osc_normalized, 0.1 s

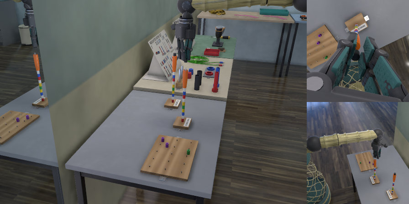R 919 -248 348, 0 0 -100, -50 -86 0, 15. Camera 319 962 744, 48 -76 -43, -84 -54 1

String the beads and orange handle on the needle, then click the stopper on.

[-0.005, 0.006, -0.027, 0.000, 0.000, 0.000, 0.99]
